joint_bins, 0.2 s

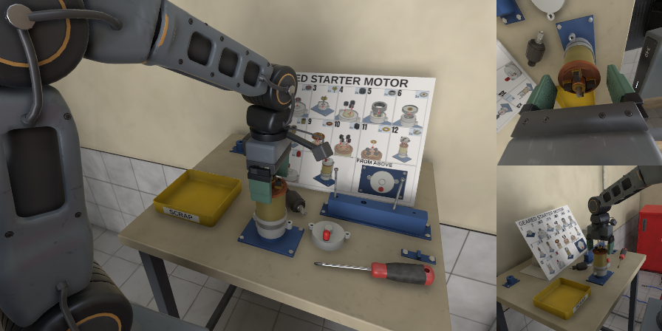R joints 24 4 115 0 61 -109, 400 -148 142, 0 0 -100, -100 8 0, 84. Torso joints 408. Base. Camera -63 -289 471, 80 32 -51, 34 -94 -6

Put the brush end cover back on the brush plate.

129 123 118 128 143 127 228 128 128 128 128
